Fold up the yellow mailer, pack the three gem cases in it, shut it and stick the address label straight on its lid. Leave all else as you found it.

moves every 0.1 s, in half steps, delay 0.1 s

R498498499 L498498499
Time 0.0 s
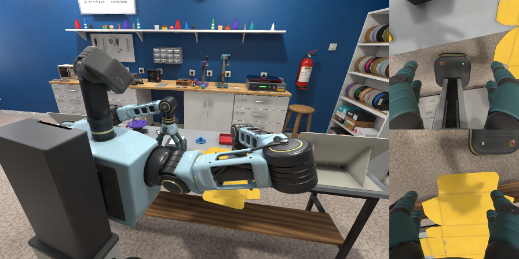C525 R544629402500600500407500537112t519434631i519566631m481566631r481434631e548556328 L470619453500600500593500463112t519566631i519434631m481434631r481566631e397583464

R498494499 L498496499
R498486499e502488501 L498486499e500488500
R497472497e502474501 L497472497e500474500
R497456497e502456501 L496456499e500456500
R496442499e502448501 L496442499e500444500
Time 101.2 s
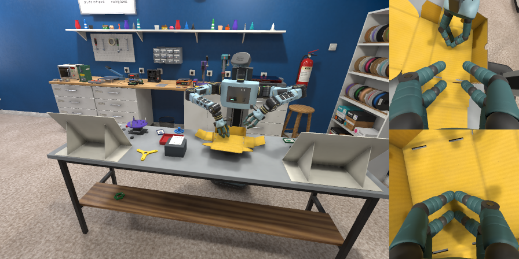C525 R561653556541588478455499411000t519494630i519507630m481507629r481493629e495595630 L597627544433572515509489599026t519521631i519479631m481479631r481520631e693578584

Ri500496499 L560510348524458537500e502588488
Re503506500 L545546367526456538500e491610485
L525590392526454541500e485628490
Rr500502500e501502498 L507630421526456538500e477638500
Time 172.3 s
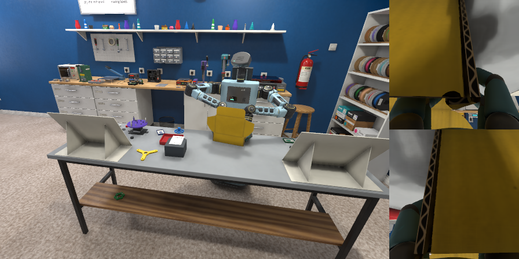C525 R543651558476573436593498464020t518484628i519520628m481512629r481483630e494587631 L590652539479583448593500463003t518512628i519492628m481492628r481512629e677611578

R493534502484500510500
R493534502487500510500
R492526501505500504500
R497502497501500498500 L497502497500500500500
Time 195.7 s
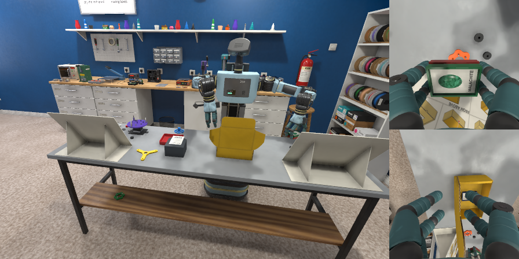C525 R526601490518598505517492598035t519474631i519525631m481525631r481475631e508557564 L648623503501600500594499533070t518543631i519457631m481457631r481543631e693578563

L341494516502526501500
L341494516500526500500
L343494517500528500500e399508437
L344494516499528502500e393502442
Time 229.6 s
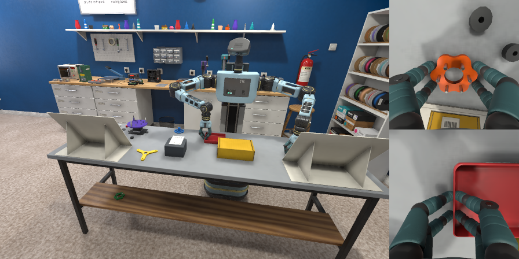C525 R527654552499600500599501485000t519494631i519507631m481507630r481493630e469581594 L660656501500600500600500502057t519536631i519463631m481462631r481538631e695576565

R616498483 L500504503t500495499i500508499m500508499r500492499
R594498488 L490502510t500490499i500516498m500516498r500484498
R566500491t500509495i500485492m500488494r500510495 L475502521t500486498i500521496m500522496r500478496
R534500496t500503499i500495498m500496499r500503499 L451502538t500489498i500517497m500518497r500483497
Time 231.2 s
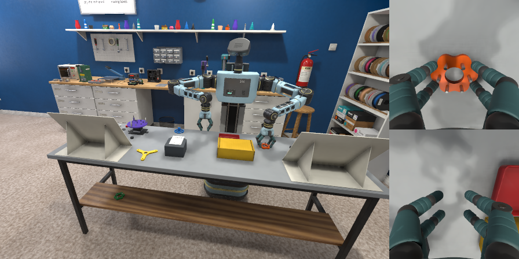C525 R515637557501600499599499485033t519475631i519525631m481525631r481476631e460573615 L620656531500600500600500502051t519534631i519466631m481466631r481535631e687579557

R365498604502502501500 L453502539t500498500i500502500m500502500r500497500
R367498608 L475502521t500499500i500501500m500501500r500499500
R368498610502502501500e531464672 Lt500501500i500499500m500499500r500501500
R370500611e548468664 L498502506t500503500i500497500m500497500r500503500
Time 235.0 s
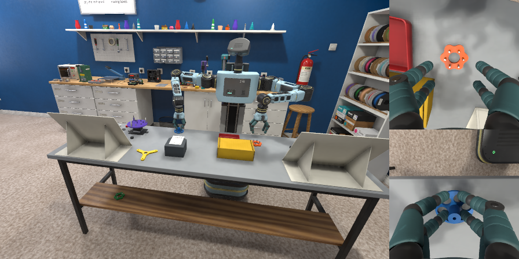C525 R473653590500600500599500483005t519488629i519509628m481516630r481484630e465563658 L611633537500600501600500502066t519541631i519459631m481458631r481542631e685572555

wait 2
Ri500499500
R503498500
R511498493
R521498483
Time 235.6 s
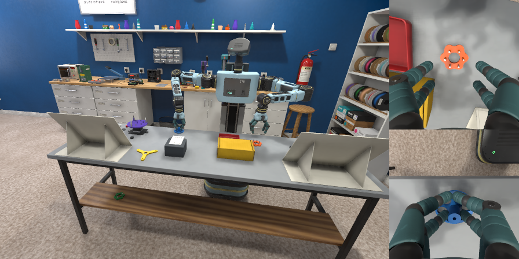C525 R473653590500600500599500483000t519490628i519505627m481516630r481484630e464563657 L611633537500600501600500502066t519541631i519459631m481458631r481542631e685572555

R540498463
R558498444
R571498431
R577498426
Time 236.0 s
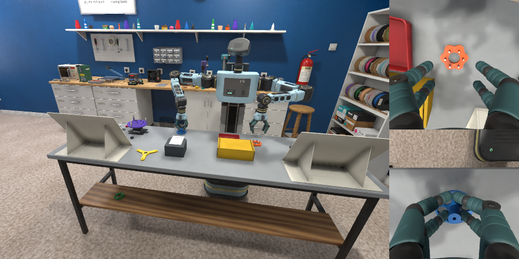C525 R481653582500600500599500483000t519490628i519505627m481516630r481484630e461566649 L611633537500600501600500502066t519541631i519459631m481458631r481542631e685572555

R579498425
R580498426
R579498425
R579498425e499524389
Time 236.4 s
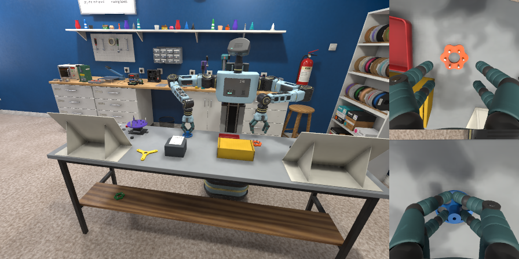C525 R493653569500600500599500483000t519490628i519505627m481516630r481484630e458571632 L611633537500600501600500502066t519541631i519459631m481458631r481542631e685572555

R577498426
R577498426
R577500426
R576498428
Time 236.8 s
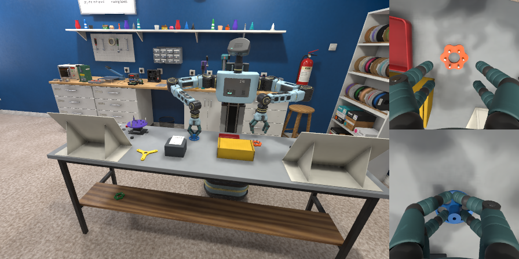C525 R506653557500600501599500483000t519490628i519505627m481516630r481484630e460575614 L612633537500600501600500502066t519541631i519459631m481458631r481542631e685572555

R561498444
R543498463m500489496r500511496
R522498482t500497501i500504501m500493498r500507497
Rt500491502i500513503m500501500r500498500
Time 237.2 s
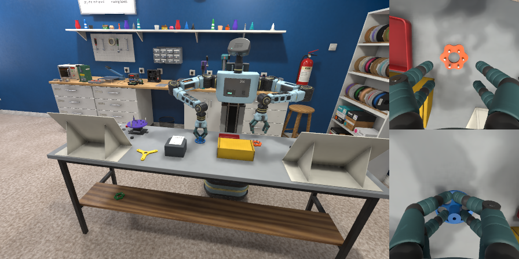C525 R514653549500600500599500483000t519490628i519505627m481516630r481484630e464577603 L612633537500600501600500502066t519541631i519459631m481458631r481542631e685572555

Rt500487503i500518504m500507501r500492501
Rt500489502i500516504m500508501r500492501
Ri500511502m500508501r500492501
Rm500504500r500496500
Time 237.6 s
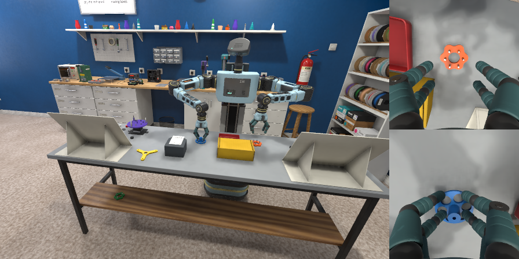C525 R515653549500600500599500483029t519477631i519522631m481523631r481477631e464577603 L612633537500600501600500502066t519541631i519459631m481458631r481542631e685572555

Ri500502500m500501500r500499500
L504494495499498502500t499495500i500506500m500506500r500495500
L524476470497494516500
R502496501 L545454441495488532500t500495500r500495500
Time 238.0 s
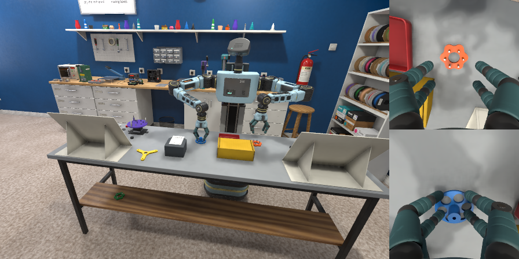C525 R514653549500600500599500483031t519476631i519524631m481524631r481476631e464577603 L612632536499600500600501503060t518538631i519462631m481462631r481539631e687571556

R502482501 L566438417492486545500t500495500i500505500m500505500r500495500
R502458501499500502500t500505500i500495500m500495500r500505500 L575434406491484549500t500495500i500505500m500505500r500495500
R502418494495494506500t500504499i500494499m500495499r500506499 L579438402491482552500t500495500i500505500m500505500r500495500
R504390485490486512500t500504500i500496500m500496500r500504500 L579444399490482554500t500495500i500505500m500505500r500495500
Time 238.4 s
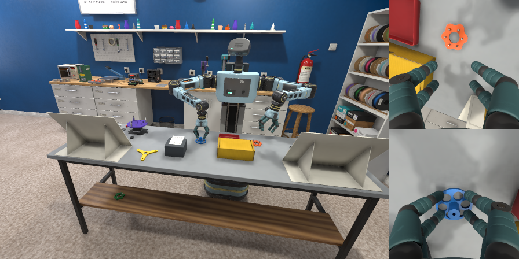C525 R515647549500600499599500484025t519479631i519521631m481521631r481479631e464575603 L623622521473596495596528511049t518533631i519468631m481467631r481534631e699570569

R508392465478468524500t500503499i500495499m500495499r500505499 L580456397491480557500t500495500i500505500m500505500r500495500
R512416450467450535500t500499500i500500501m500501500r500501500e511468468 L582468394491480557500t500495500i500505500m500505500r500495500
R515448437458438543500t500500501m500499500 L585484391489478558500t500495500i500505500m500505500r500495500
R515466430454434545500i500501500m500501500 L582494394489480555500t500495500i500505500m500504500r500495500e505508509
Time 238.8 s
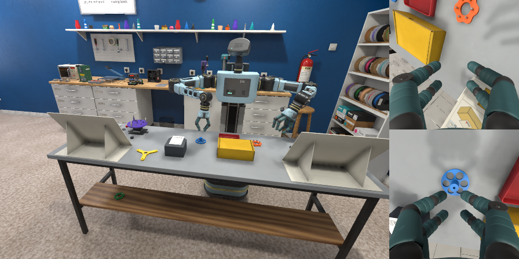C525 R516632541486597482599515506022t519480631i519519631m481519631r481482631e465570600 L635616504445582487580557519038t519527631i519473631m481472631r481529631e704570577

R515478430452432546500t500501500 L559500424491484539500t500495500i500505500m500505500r500495500
R512480430452432546500 L533500459494490521500t500495500i500505500m500504500r500495500
R511484432452432546500 Lt500495500i500505500m500504500r500495500
R511484432451432545500 Lt500495500i500504500m500504500r500495500
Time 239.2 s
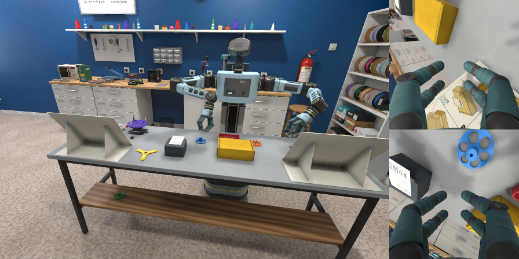C525 R518628528475583450583545533021t519481631i519519631m481519631r481482631e467569595 L643616494432571480568570521027t519521631i519478631m481477631r481523631e704571578

R511484432451432545500 Lt500495500i500505500m500504500r500495500
R511486432450430547500 Lt500495500i500504500m500504500r500495500
R510486431450430547500 Lt500495500i500504500m500504500r500495500
R508486429450430547500 Lt500495500i500504500m500504500r500495500
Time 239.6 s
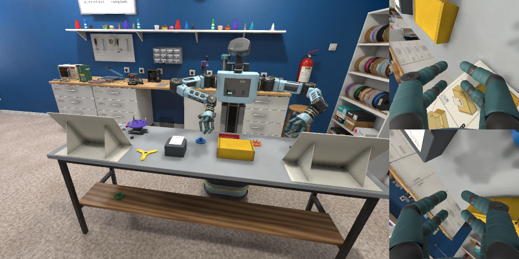C525 R520625516482559422552573543021t519481631i519519631m481519631r481482631e467571596 L643616494433571479568570521016t519515631i519483631m481481631r481518631e704571578

R508486429451432545500 Lt500495500i500504500m500504500r500495500
R508486429452432546500e493510515 Lt500495500i500504500m500504500r500495500
R507486431451432548500e495506509 Lt500495500i500504500m500504500r500495500
R506488435454434545500e497508507 Lt500495500i500504500m500504500r500495500
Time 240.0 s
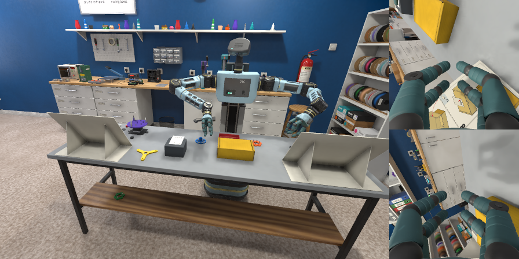C525 R522622503503533406515593533021t519481631i519519631m481519631r481482631e466573598 L643616494433571479568570521006t519509631i519487631m481485631r481512631e704571578

R504494454467450532500e499512504 Lt500495500i500504500m500499500r500495500
R500498477482472519500 Li500504500r500495500
Li500504500r500495500
R499500502 Li500502500r500496500
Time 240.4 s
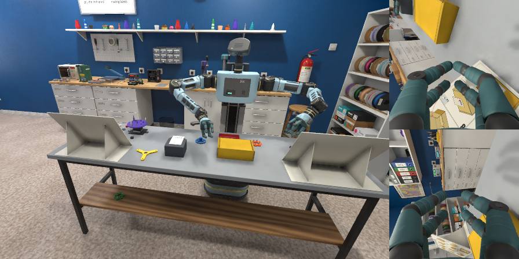C525 R523621497520521404496598520021t519481631i519519631m481519631r481482631e465574599 L643616494433571479568570521000t519505631i519491631m481485631r481507631e704571578

Lt500496499i500505498m500506499r500496498
Lt500493497i500509496m500511497r500492496
Lt500491496i500513494m500514495r500489494
Lt500497498i500505498m500503499r500498499
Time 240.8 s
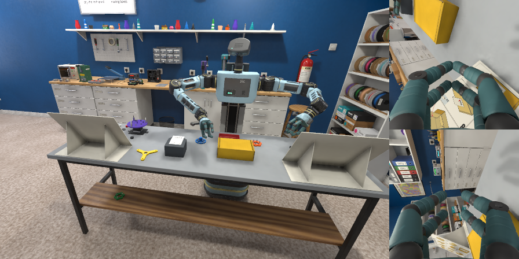C525 R523621497520521404495598520021t519481631i519519631m481519631r481482631e465574599 L643616494433571480568570521000t519504631i519492631m481490630r481503630e704571578

R497500503
Lt500498499
Li500504498
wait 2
B499499496
B497498484
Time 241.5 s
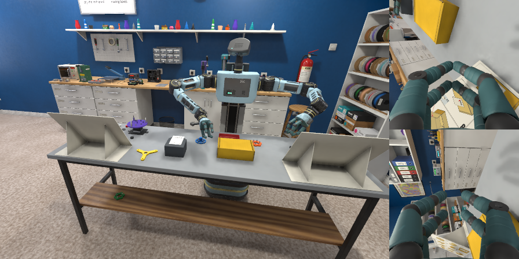C525 R523621497519521404495598520021t519481631i519519631m481519631r481482631e465574600 L642616494433571480568570521000t519504631i519492631m481490630r481503630e704571578

B494497466
B491496450
B489495438
B488494431
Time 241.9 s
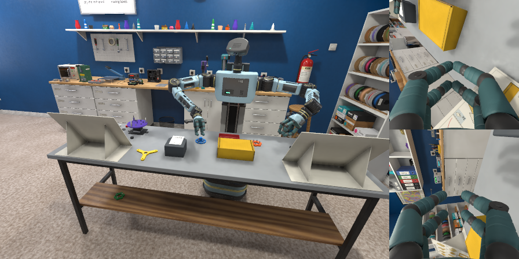C525 R505621510507521402498598521021t519481631i519519631m481519631r481482631e461574619 L623616492431571488570570512000t519504631i519492631m481490630r481503630e695571567

Li500504498 B489494430
B490495436
Lt500498498 B491496447
B493496462
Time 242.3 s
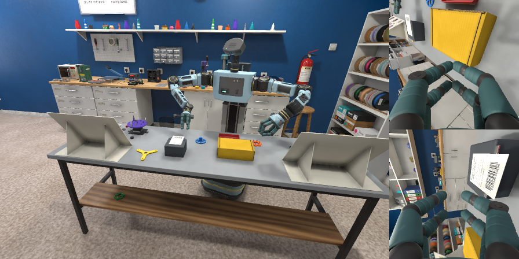C525 R481621532490521403502598521021t519481631i519519631m481519631r481482631e458574647 L595616492430571501571570499000t519504631i519491631m481490630r481503630e679571553

Lt500498499 B496498480
hold
hold
Lt500498499
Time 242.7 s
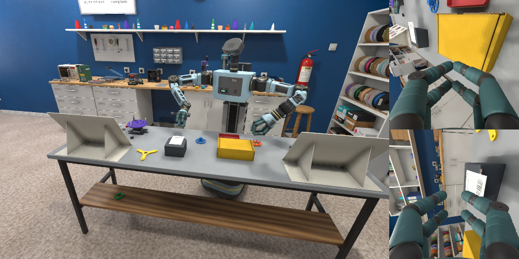C525 R478621537486521403503598521021t519481631i519519631m481519631r481482631e458574652 L589616493430571504571570497000t519505631i519492630m481490630r481503630e676571551

Li500503499
hold
hold
hold
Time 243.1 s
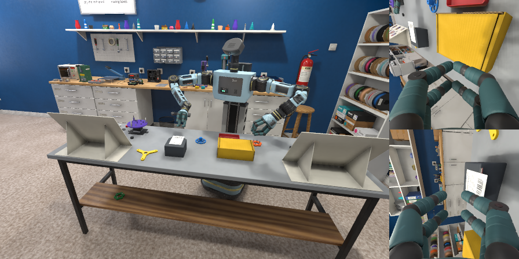C525 R478621537486521403503598521021t519481631i519519631m481519631r481482631e458574652 L590616493430571503571570497000t519505630i519491630m481490630r481503630e676571551

R498528496
R496556492
R494580488
R493584487500502500500
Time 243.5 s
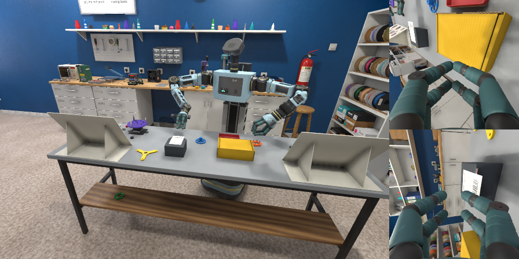C525 R477628535486521403503598521021t519481631i519519631m481519631r481482631e459578649 L590616493430571503571570497000t519505630i519491630m481490630r481503630e676571551

R491576472
R491562460t500504500i500496500m500496500r500504500
R492540455
R494520462t500504500i500496500r500505500
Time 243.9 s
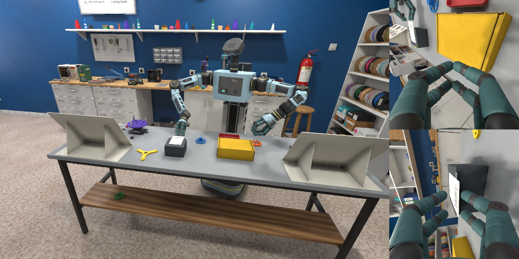C525 R476639529486521403503598520017t519484631i519517631m481517631r481484631e462585642 L590616493430571503571570497000t519505630i519491630m481490630r481503630e676571551

R496504476t500504500i500496500m500496500r500505500
R497500487t500504500i500496500m500496500r500504500
Rt500504500i500496500r500504500
Rt500504500i500496500m500496500r500505500
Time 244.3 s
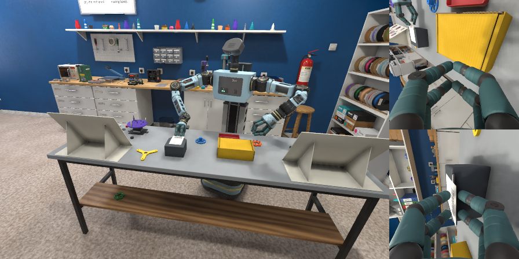C525 R475640526485521403503598521008t519488631i519513631m481513631r481488631e463586639 L590616493430571503571570497000t519505630i519491630m481490630r481503630e676571551

Rt500504500i500496500m500496500
Rt500504500i500496500r500505500
Rt500504500i500496500m500496500r500505500
Rt500504500i500496500m500496500
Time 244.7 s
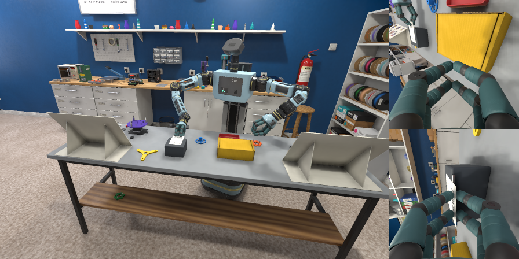C525 R475640526485521403503598521000t519493631i519509631m481509631r481493631e463586639 L590616493430571504571570497000t519505630i519491630m481490630r481503630e676571551

Rt500499500i500496500m500496500r500499500
R502498501t500502499i500497498m500498499r500504498
R502490501t500506497i500490495m500491496r500512495e499490494
R500480503t500512494i500484491m500485492r500519490
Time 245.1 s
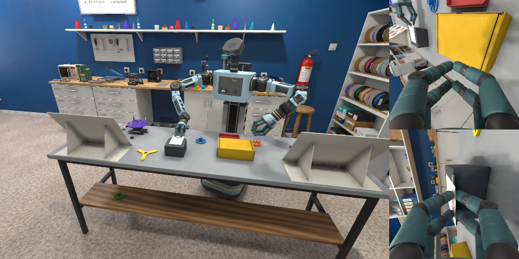C525 R475640526485521403503598521000t519493631i519507631m481507631r481494631e463585639 L590616493430571504571570497000t519505630i519491630m481490630r481503630e676571551

R502460510t500513494i500482491m500483491r500520490
R502444517t500511494r500518490
R504432524504500498500i500483491
R501428524507500498500m500483491
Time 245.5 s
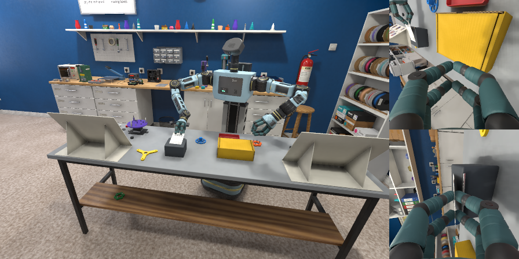C525 R476633528485521403503598521000t519495630i519506630m481507630r481496631e461580642 L590616493430571504571570497000t519505630i519491630m481490630r481503630e676571551

R502428522511500499500
R502428522514500498500
R505426522517500498500
R505430522518500497500
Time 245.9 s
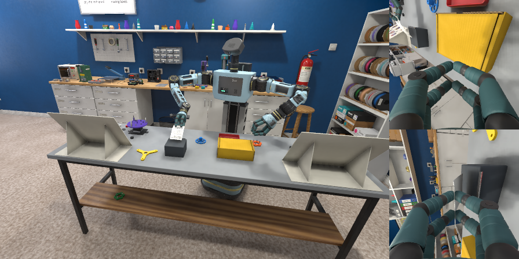C525 R476621531485529405504596528000t519495630i519506630m481507630r481496631e459571647 L590616493430571504571570497000t519505630i519491630m481490630r481503630e676571551

R503448518
hold
hold
hold
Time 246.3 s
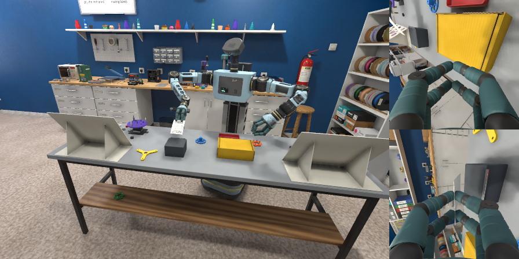C525 R477615533485534407505594534000t519495630i519506630m481507630r481496631e458565650 L590616493430571504571570497000t519505630i519491630m481490630r481503630e676571551

hold
hold
R538500492e504492473
R575502483503500500500
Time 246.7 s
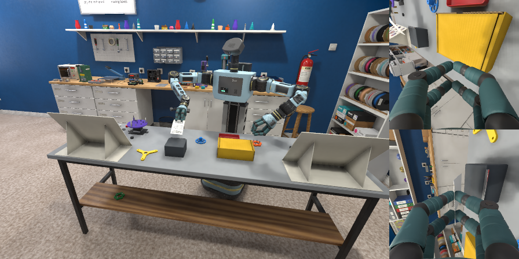C525 R477615533485534407505594534000t519495630i519506630m481507630r481496631e458565649 L590616493430571503571570497000t519505630i519491630m481490630r481503630e676571551

R608502474
R618502472503500500500
R619504473503500500500
R619504473503500500500
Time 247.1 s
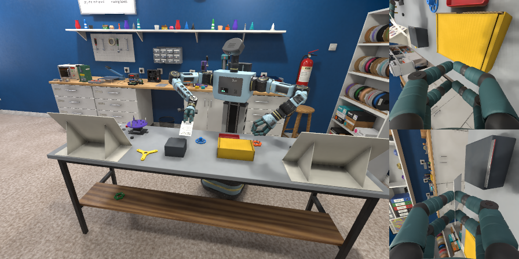C525 R495616528485536408505593535000t519495630i519506630m481507630r481496631e462564636 L590616493430571504571570497000t519505630i519491630m481490630r481503630e676571551

R618504474504500498500e546500404
R619504473
R619504473503500500500
R619504473503500500500
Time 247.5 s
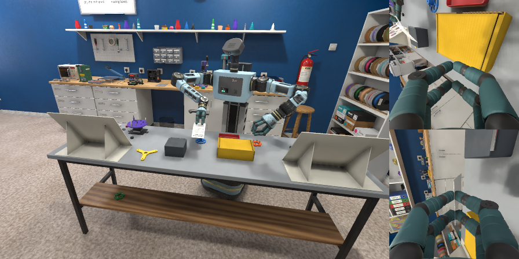C525 R515617523485537408506593537000t519495630i519506630m481507630r481496631e470565620 L590616493430571503571570497000t519505630i519491630m481490630r481503630e676571551

R618504474503500500500
R618502474503500500500
R618504474504498498500
R618504474
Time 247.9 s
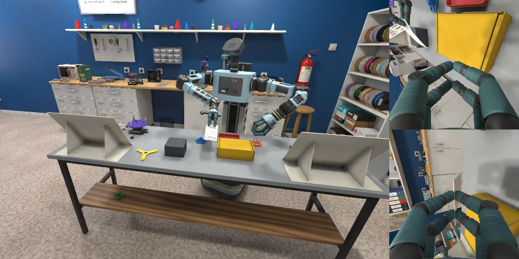C525 R534618519485539409506592539000t519495630i519506630m481507630r481496631e482567607 L590616493430571503571570497000t519505630i519491630m481490630r481503630e676571551

R618504474504500498500e591514437
R618504474e598514442
R618502474503500500500
R611502477
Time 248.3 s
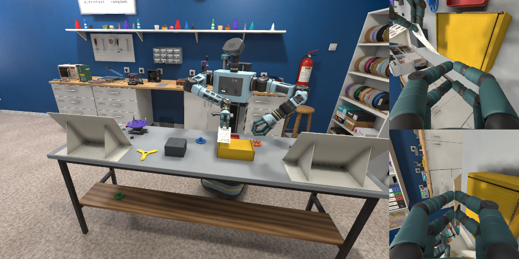C525 R554619514485541410507591541000t519495630i519506630m481507630r481496631e498570597 L590616493430571503571570497000t519505630i519491630m481490630r481503630e676571551

R579500484
hold
R513500500t500510496m500482490
hold
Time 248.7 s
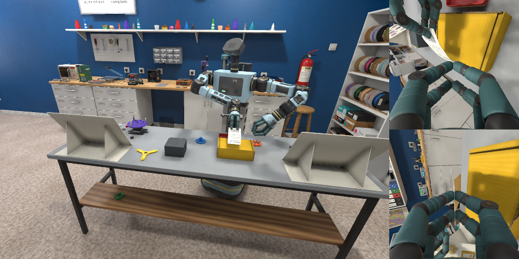C525 R564619512485542410506591541000t519495630i519506630m481507630r481496631e507572594 L590616493430571504571570497000t519505630i519491630m481490630r481503630e676571551

hold
hold
R500514500
R498528499
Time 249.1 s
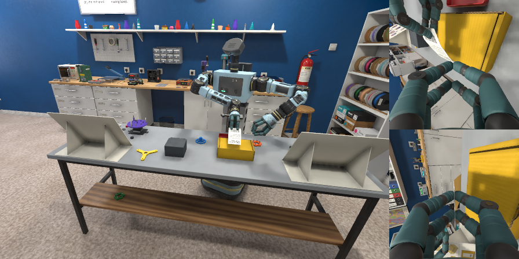C525 R564619512486542410506591541000t519495630i519506630m481507630r481496631e507572594 L590616493430571504571570497000t519505630i519491630m481490630r481503630e676571551

R498540499
R499540502501500498500 L495500503
R499538507507500498500 L475510506
R500536513513500497500 L454522506
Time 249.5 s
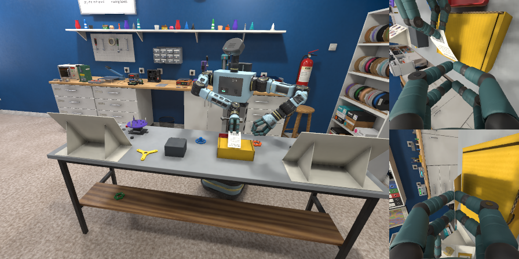C525 R564626511486543411507590542000t519495630i519506630m481507630r481496631e508576594 L589616493430571503571570497000t519505630i519491630m481490630r481503630e676571551

R500534516520500498500 L436532510
R499532514524500496500 L428536509
R501528511529500495500 L427538511
R501524508529500495500 L427538511499502502500
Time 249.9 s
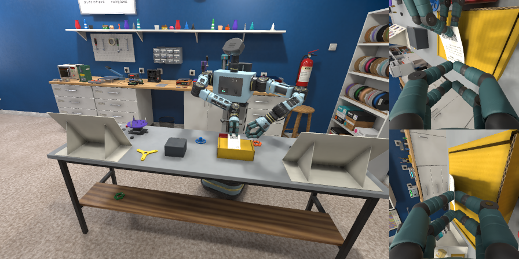C525 R564632513487554417508584553000t519495630i519506630m481507630r481496631e508577594 L578622494430571504571570497000t519505630i519491630m481490630r481503630e670573547

R501520506527500496500 L430542510
R499516504521500496500 L436546510
R499510504515500497500 L443554510
L451558510
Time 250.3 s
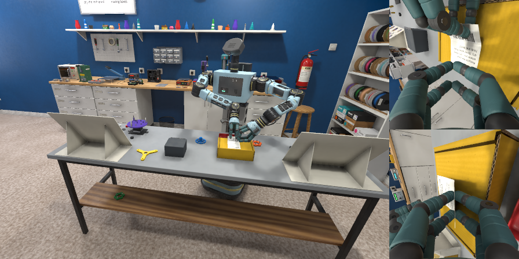C525 R564635514488564425510576564000t519495631i519506630m481507630r481496631e509577594 L567630495429571505571571496000t519505630i519491630m481490630r481503630e663577542

L468552508e472514487
L482542506e481510492
L495530503
Rt500508496i500487494m500486493r500513493 L499520504
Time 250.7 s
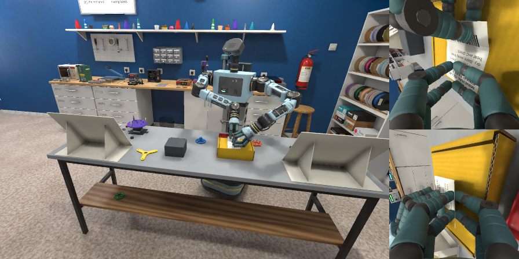C525 R564636514488566426510575565000t519495631i519506630m481507630r481496631e509577594 L563638496429571504570571496000t519504630i519491631m481490630r481503630e659579541

R499498502t500503499i500496498m500495498r500505498 L500514503
Rt500499500i500501500m500501500r500499500 L500510503t500496498i500510495m500509497r500492496
Rt500497500i500503500m500503500r500497500 Lt500492496i500518491m500516493r500486493
Rt500495500i500505500m500505500r500495500 Lt500492496i500520490m500517492r500486492
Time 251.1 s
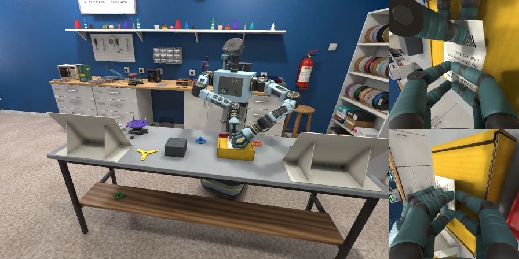C525 R564636514488566426510575565000t519493631i519508631m481508631r481494631e509577594 L563639496429570504570571496000t518501628i519490631m481490630r481501629e659580541

Rt500493500i500506500m500507500r500492500 Lt500492496
Rt500495500i500504500m500507500r500494500
Rm500507500
Lt500492496i500520490
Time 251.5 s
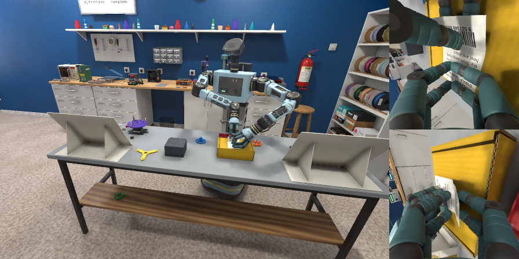C525 R564636514488566426510575565010t519487631i519513631m481515631r481488631e509577594 L563639496429570504570571496000t518500628i519490631m481490630r481501629e659580541

Rm500503500 Lt500491496i500521490
R499498504m500501501
R501498511
R502498517m500500501
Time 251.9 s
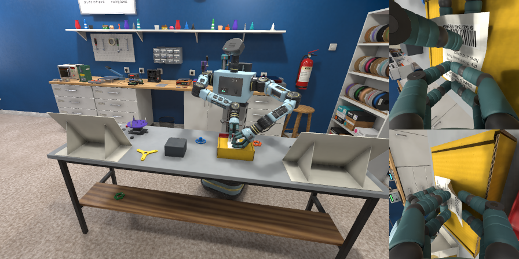C525 R564636514488566426510575565010t519487631i519513631m481517631r481487631e509577594 L563639496429570504570571496000t518500628i519490631m481490630r481501629e659580541

R502498522
R504498527m500499500
R505498529
R504498527
